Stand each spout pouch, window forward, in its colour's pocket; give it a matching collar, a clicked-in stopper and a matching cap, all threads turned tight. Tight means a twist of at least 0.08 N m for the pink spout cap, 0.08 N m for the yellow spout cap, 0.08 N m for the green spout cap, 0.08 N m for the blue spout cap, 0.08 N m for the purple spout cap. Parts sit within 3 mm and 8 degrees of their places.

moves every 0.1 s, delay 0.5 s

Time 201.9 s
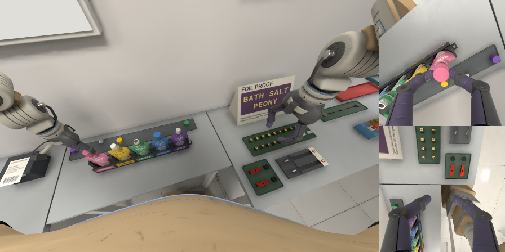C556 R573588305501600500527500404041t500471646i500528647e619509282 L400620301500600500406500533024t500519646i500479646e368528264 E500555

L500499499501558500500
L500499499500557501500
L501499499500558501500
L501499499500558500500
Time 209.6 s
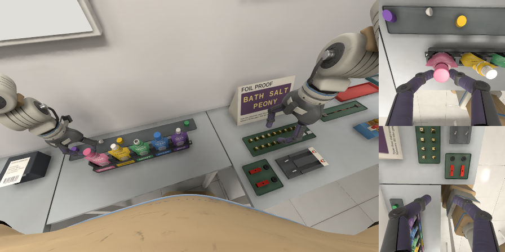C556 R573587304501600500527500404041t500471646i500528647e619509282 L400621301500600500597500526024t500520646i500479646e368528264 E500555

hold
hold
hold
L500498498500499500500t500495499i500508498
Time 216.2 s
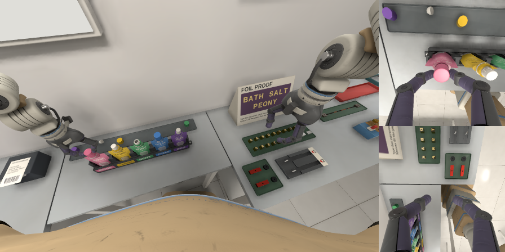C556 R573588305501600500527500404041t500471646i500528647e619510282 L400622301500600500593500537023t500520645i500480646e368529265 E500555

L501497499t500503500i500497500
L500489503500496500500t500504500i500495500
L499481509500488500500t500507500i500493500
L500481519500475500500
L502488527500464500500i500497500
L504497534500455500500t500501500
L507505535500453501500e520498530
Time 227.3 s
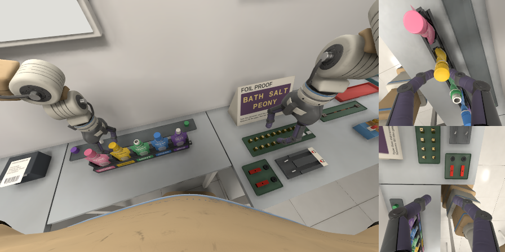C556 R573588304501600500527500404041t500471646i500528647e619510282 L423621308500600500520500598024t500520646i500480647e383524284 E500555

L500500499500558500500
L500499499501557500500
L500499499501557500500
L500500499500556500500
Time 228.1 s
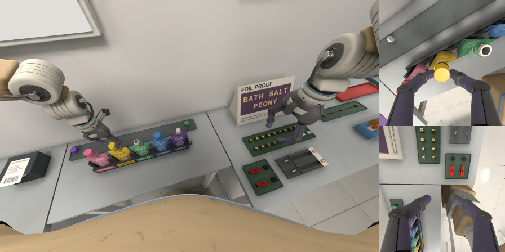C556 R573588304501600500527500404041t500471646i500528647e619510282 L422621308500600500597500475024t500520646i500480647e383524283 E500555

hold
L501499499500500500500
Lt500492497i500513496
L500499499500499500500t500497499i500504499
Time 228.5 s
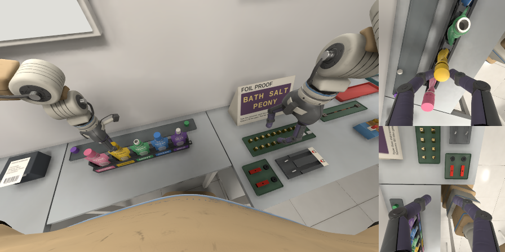C556 R573588304501600500527500404041t500471646i500528647e619510282 L423621308500600500560500420023t500520646i500480647e383523284 E500555

L500499499500496500500t500501500i500499500
L500499499500485500500t500503500i500497500
L500499499500473500500t500505500i500495500
L500499498500459500500t500507500i500493500
L500499498500449500500i500495500
L500499499500444500500t500502500
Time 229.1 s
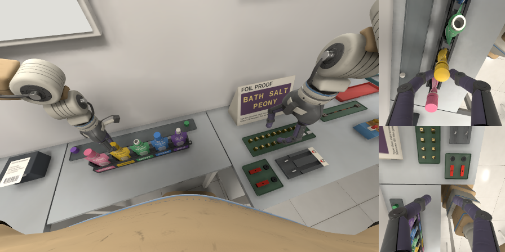C556 R573588304501600500527500404041t500471646i500528647e619510282 L423621308500600500559500419025t500521646i500480647e383523284 E500555

L500499499500444500500
L500499498500445500500e501502501
L501498499501443500500
L501498499501443501500
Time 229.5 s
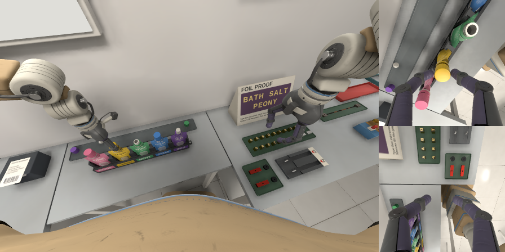C556 R573588304501600500527500404041t500471646i500528647e619510282 L422621308500600500583500444034t500526646i500475647e383524283 E500555

L501499499500443500500
L500499498500445500500
L500499499500445500500e500502501
L500499499500444500500
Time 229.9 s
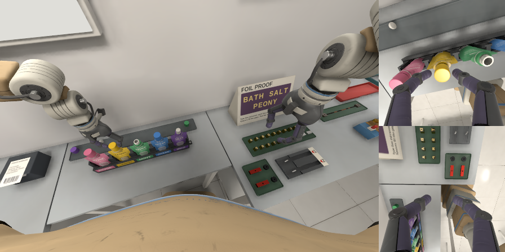C556 R573588304501600500527500404041t500471646i500528647e619510282 L422621308500600500598500518039t500528646i500473647e382526283 E500555

L501499499500443500500
L500499498500444500500
L500498499500445500500e501501501
L500499499500445500500
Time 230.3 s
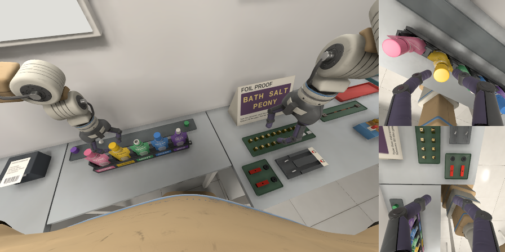C556 R573588304501600500527500404041t500471646i500528647e619510282 L423621308500600500555500583039t500528646i500472647e382528283 E500555

L501499499500444500500
L500499499500445500500
L500498499500445500500e503497502
L500498499500449500500e503492502
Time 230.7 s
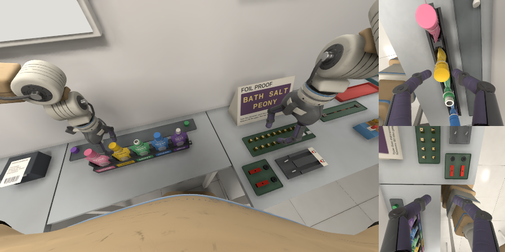C556 R573588304501600500527500404041t500471646i500528647e619510282 L423621308500600500479500598039t500528646i500472647e381529283 E500555

L501498499500460500500
L501499499500475500500
hold
hold
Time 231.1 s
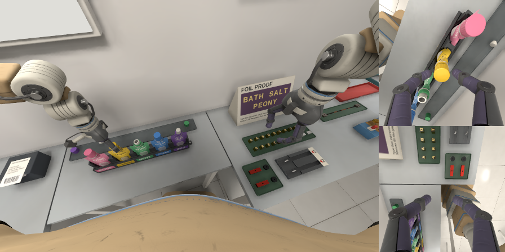C556 R573588304501600500527500404041t500471646i500528647e619510282 L423621308500600500417500555039t500528646i500472647e381530283 E500555

hold
L499499498t500495500i500506500
L499499498500501500500
L499498498500502500500
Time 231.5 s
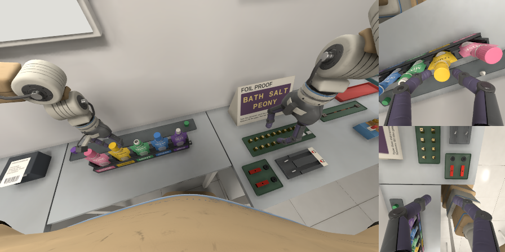C556 R573588304501600500527500404041t500471646i500528647e619510282 L423621308500600500400500501039t500528646i500472647e382529283 E500555

L500498499500504500500t500495500i500506499
L500499499500513500500i500506499
L500499499500525500500t500495500i500501499
L500499499500539500500t500497499i500506498
L500499499500550500500t500493498i500513496e501495501
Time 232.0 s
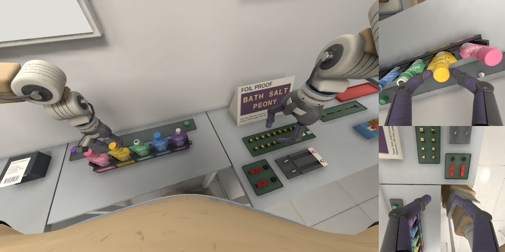C556 R573588304501600500527500404041t500471646i500528647e619510282 L422621308500600500400500500032t500525646i500476647e381529283 E500555

L500499499500556500500t500491496i500519493
L500499498500557500500
L500499498500557500500t500489496i500518494
L500498499500556500500e501496501
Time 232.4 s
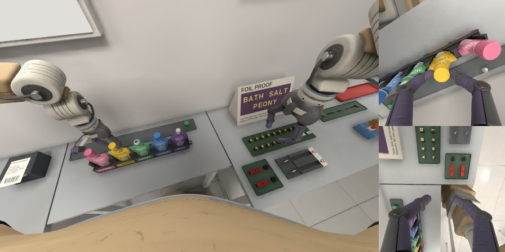C556 R573588304501600500527500404041t500471646i500528647e619510282 L422621308500600500402500518027t500522646i500478647e381529283 E500555

L500498499500557500500
L500499499500557500500i500516494e501495501
L500499498500556500500
L500499499500556500500
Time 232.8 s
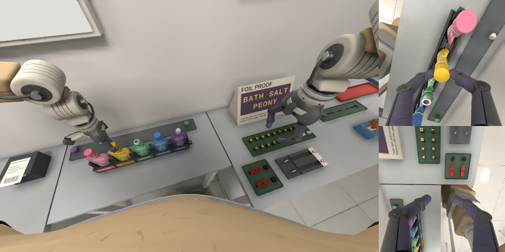C556 R573588304501600500527500404041t500471646i500528647e619510282 L422621307500600500447500585024t500521646i500480646e382528283 E500555

L500499499500557500500e502494501
L500498499500557500500
L500498498500556500500
L500499499500557500500
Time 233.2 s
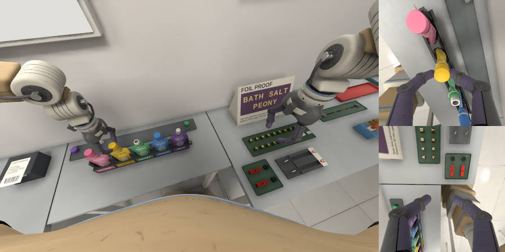C556 R573588304501600500527500404041t500471646i500528647e619510282 L422622308500600500515500599024t500521646i500480646e382526283 E500555

L500499499500557500500e498503500
L500499499500557500500
L500499499500556499500
L500499499500556499500
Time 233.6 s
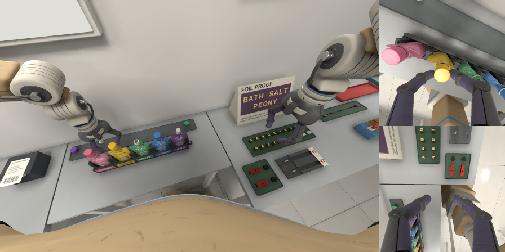C556 R573588304501600500527500404041t500471646i500528647e619510282 L422621307500600500581500559024t500521646i500480646e383524283 E500555

L500498499500551500500
L500498499501542500500
L501498499501524500500
L500499499500509500500
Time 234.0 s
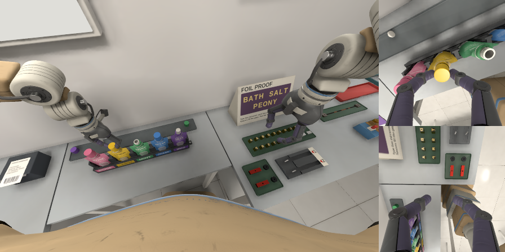C556 R573588304501600500527500404041t500471646i500528647e619510282 L422622307500600500597500474024t500521646i500480646e383525283 E500555

hold
hold
L500498499500499500500t500491497i500512496
L500498499500496500500t500497499i500504499
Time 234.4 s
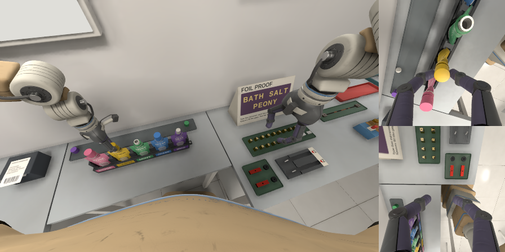C556 R573588304501600500527500404041t500471646i500528647e619510282 L422622307500600500564500423024t500521646i500480646e382525283 E500555

L501498499501485500500t500501500i500499500
L501499499501472500500t500503500i500497500
L501499498500459500500t500505500i500495500e502501502
L500499498499450500500t500506500i500494500
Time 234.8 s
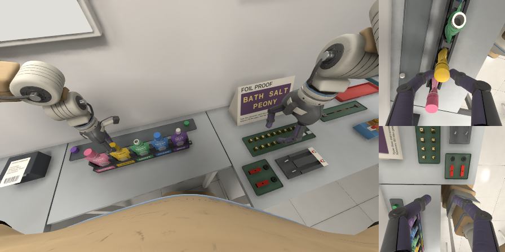C556 R573588304501600500527500404041t500471646i500528647e619510282 L422622307500600500558499418024t500521646i500480646e382525283 E500555

L500498499500445500500t500504500
L500499499500444500500
L501499499500444500500i500499500e502502502
L501499499500444500500
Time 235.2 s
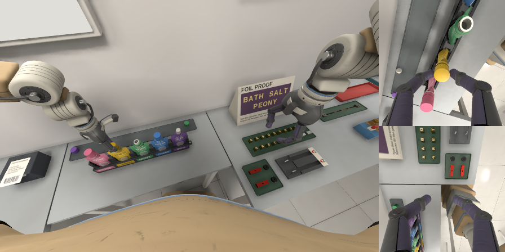C556 R573588304501600500527500404041t500471646i500528647e619510282 L422622308500600500573500431028t500523646i500478647e382525283 E500555

L501498499500443500500
L500498498500444500500
L500499499500443500500
L500499499500444500500e503502502
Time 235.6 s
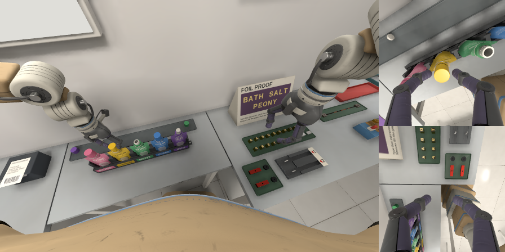C556 R573588304501600500527500404041t500471646i500528647e619510282 L422622308500600500600500498038t500528646i500473647e382526283 E500555

L501499499499445500500
L501498499499444500500
L500498499500444500500
L500499499500444500500
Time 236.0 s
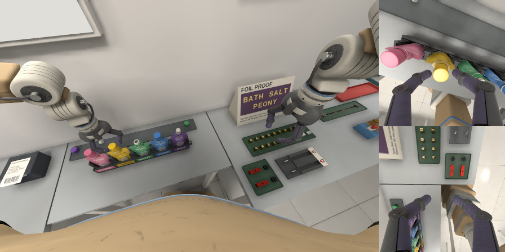C556 R573588304501600500527500404041t500471646i500528647e619510282 L422622307500600500571500570039t500528646i500472647e381528283 E500555

L500499499500445500500e501501501
L500499499500444500500
L501499499500443500500
L501499498500445500500
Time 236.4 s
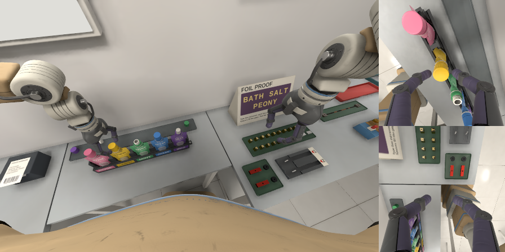C556 R573588304501600500527500404041t500471646i500528647e619510282 L422621308500600499491501600039t500528646i500472647e381529283 E500555

L500499498500450500500
L500498499500460500500
L500498499500476500500
L500499499500490500500
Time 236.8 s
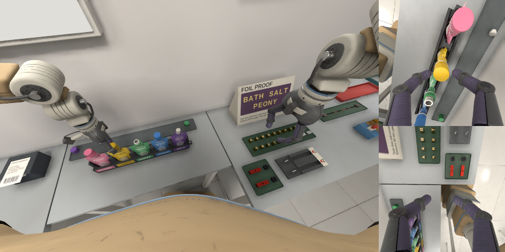C556 R573588304501600500527500404041t500471646i500528647e619510282 L422621308501600500423500564039t500528646i500472647e381530282 E500555

Le503497502
hold
hold
L500498498t500496500i500505500
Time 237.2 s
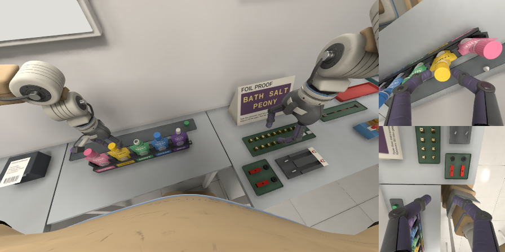C556 R573588304501600500527500404041t500471646i500528647e619510282 L422622308500600500400500510039t500528646i500472647e380531282 E500555

L499498498500501500500
L500499498500502500500t500496500i500505500
L500499498500504500500t500496500i500506500
L500499499500513500500t500496500i500505500
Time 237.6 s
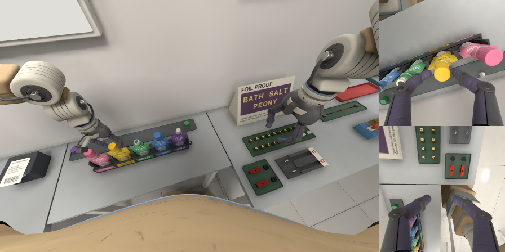C556 R573588304501600500527500404041t500471646i500528647e619510282 L422622308500600500400500501039t500528646i500472647e381531282 E500555

L500499499500524500500t500496500i500506500
L500499499500538500500t500497499i500507498
L500499499500549500500t500488496i500520492
L500499499500554500500t500479491i500531484e502496502
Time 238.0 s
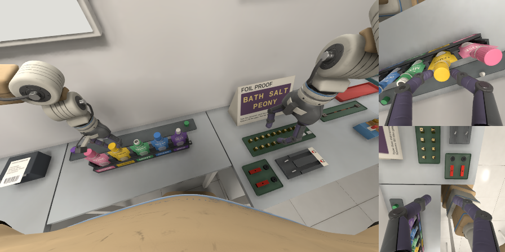C556 R573588304501600500527500404041t500471646i500528647e619510282 L422622307500600500400500503030t500524646i500477647e380531282 E500555

L501499499501554500500t500477489i500534482
L501498499501554500500t500476489
L500498499500554500500
L500498499500555500500t500477490e503495502
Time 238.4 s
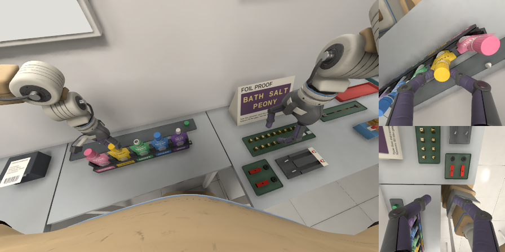C556 R573588304501600500527500404041t500471646i500528647e619510282 L422622307501600500406501533026t500522646i500479647e380531282 E500555

L500499499501554500500
L501498499501555500500
L501498499500553500500
L501499499500549500500
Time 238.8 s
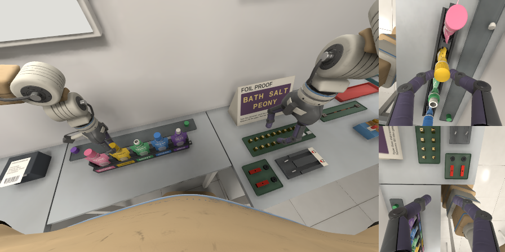C556 R573588304501600500527500404041t500471646i500528647e619510282 L422622307501600500455500589022t500520645i500481646e381530282 E500555

L500499499500542500500e502496502
L500499498500534500500
L500498499501529500500
L500498499501526500500
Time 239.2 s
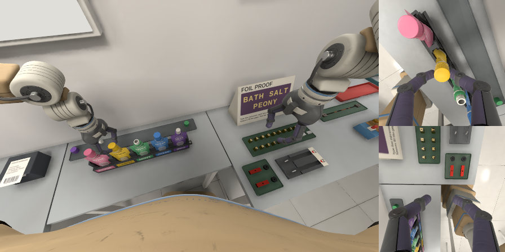C556 R573588304501600500527500404041t500471646i500528647e619510282 L422622307500600500529500596022t500520645i500481646e381528283 E500555

L500498499500526500500
L500498499500526500500
L500498499500526500500
L500498499500526500500
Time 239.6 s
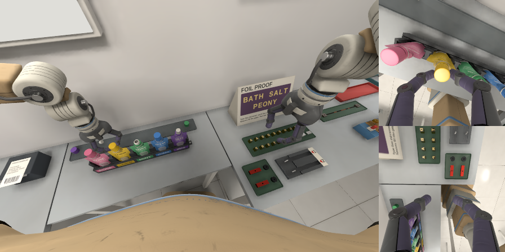C556 R573589304501600500527500404041t500471646i500528647e619510282 L422623307500600499581500558022t500520645i500481646e382528283 E500555

L501498499500525500500e503496502
L501498499500519500500
L500499498500492500500
hold
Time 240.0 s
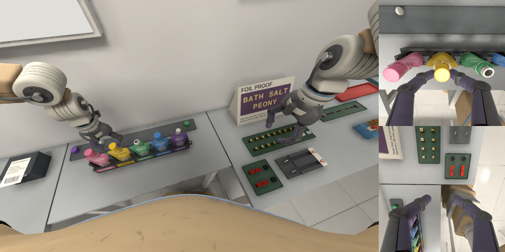C556 R573588304501600500527500404041t500471646i500528647e619510282 L422622307500600499596500530022t500520645i500481646e382527283 E500555

hold
hold
hold
L501498499500504500500
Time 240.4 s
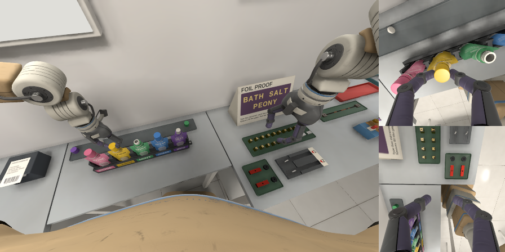C556 R573588304501600500527500404041t500471646i500528647e619510282 L422622307500600499600500498023t500520645i500481646e382526283 E500555

L500498499500508500500
L500498499500511500500
L500498499500511500500
L500499499500498500500
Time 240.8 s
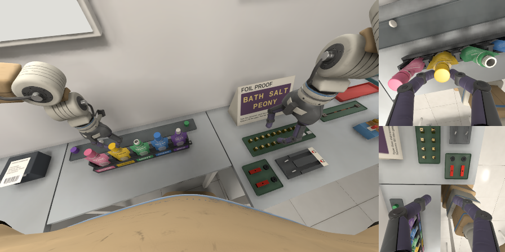C556 R573588304501600500527500404041t500471646i500528647e619510282 L422622307500600499599500511022t500520645i500481646e382527283 E500555

hold
hold
hold
hold
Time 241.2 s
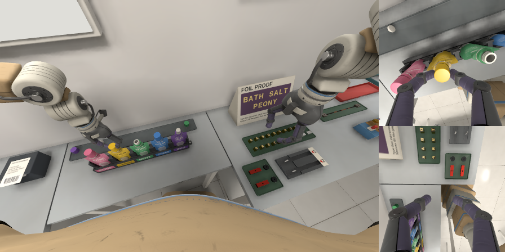C556 R573588304501600500527500404041t500471646i500528647e619510282 L422622307500600499600500500023t500520645i500481646e382526283 E500555

Lt500482493i500526489
L500498499500500500500t500494498i500509497
Lt500501500i500499500
L500497499t500503500i500497500
L500488499502498500500t500505500i500495500
L497480500504494500500t500506500i500493500
L485482507507483501500t500505500i500495500
L473491514511473503500t500502500
L465504518513466505500
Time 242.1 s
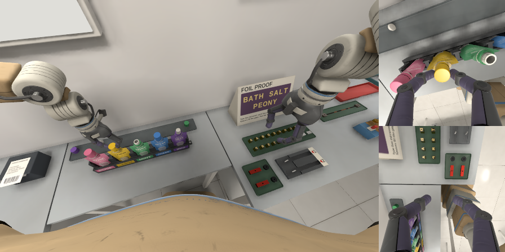C556 R573588304501600500527500404041t500471646i500528647e619510282 L422622307500600499600500504026t500522646i500480647e382526283 E500555

L464514519514464507500
L464521520514463509500e505512509
L466525521514463511500e515513520
L468527520512463512500e523516527
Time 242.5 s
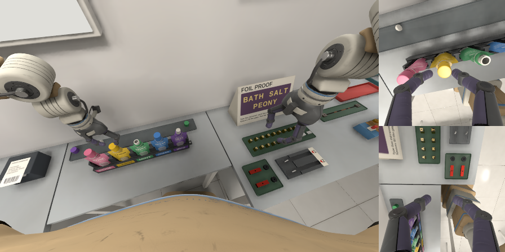C556 R573588304501600500527500404041t500471646i500528647e619510282 L418616310499600506598500520038t500528646i500474647e378525278 E500555

L469529519510463513500e531521532
L470531519508463515500
L472533518506464516500
L477532516504468515500
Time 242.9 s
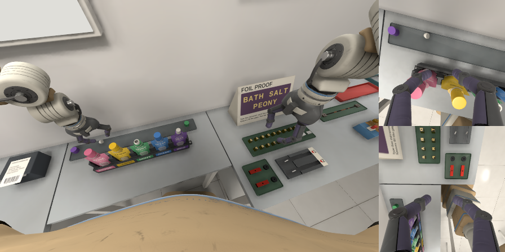C556 R573588305501600500527500404041t500471646i500528647e619510282 L405621317485597519580501560038t500528646i500473647e377528278 E500555

L480530513503470514500
L487526509502476511500
L494521504501483508500
L498512501500491505500
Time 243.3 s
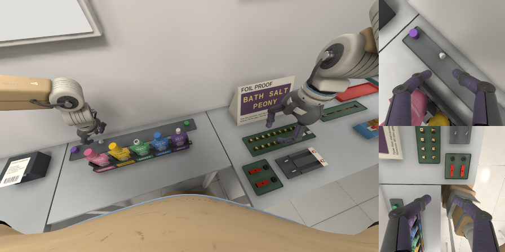C556 R573588304501600500527500404041t500471646i500528647e619510282 L391633326458589516538501592038t500528646i500473647e389536290 E500555

hold
hold
hold
L500504499501499500500t500499500i500503499
